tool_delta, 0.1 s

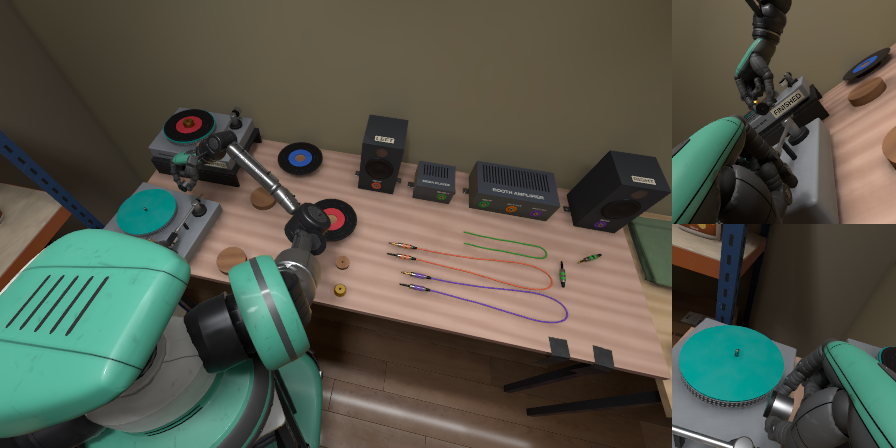R -458 762 643, -29 92 -26, -90 -18 39, 10, tips 15 29 124, 15 64 125, 7 44 64, -10 41 57, -22 41 52. L -461 828 437, 8 82 56, -12 57 -81, 0, tips 21 -44 80, 18 -48 125, 6 -44 75, -10 -40 66, -22 -39 60. Base. Camera 913, 1 84 55, 100 -1 0

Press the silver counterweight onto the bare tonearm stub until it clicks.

R460479508496501491490t502521493i503480493m500500499r500500500l500500500 L499500500t500500500i500500500m500500500r500500500l500500500 B500500500
